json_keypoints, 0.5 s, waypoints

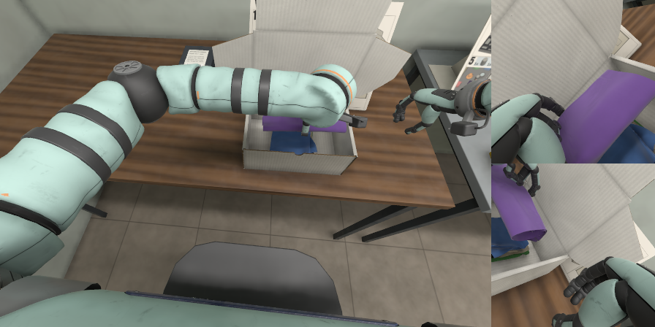R 466 -318 188, 0 0 -100, 92 38 0, 22, tips 13 22 104, 18 57 105, 4 57 105. L 479 -98 158, 1 0 -100, -100 0 -1, 43, tips 14 -5 97, 12 -84 100, 6 -37 53. Base. Head 6 54. Camera 130 5 568, 47 6 -88, 10 -100 -1
{"right": {"points": [466.6, -317.7, 307.7, 446.6, -325.7, 187.8, 485.6, -309.6, 187.6], "thumb": [12.9, 22.0, 104.5], "index": [17.9, 56.8, 105.2], "middle": [4.0, 56.8, 105.2]}, "left": {"points": [477.3, -98.4, 277.8, 447.4, -98.2, 157.5, 510.2, -98.1, 158.2], "thumb": [13.8, -5.5, 96.8], "index": [12.2, -84.5, 99.7], "middle": [5.7, -37.4, 53.1]}, "base": [0.0, 0.0, 0.000], "head": [0.098, 0.949]}

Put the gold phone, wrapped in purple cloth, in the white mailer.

{"right": {"points": [466.6, -317.5, 307.8, 446.6, -325.5, 187.9, 485.5, -309.5, 187.7], "thumb": [12.8, 21.7, 104.1], "middle": [3.9, 57.4, 104.6]}, "left": {"points": [478.2, -97.9, 245.7, 455.9, -98.1, 125.4, 503.8, -98.0, 126.0], "thumb": [13.0, -14.3, 95.2], "index": [13.4, -67.2, 100.4], "middle": [5.7, -37.4, 53.0]}, "base": [0.0, 0.1, 0.000]}
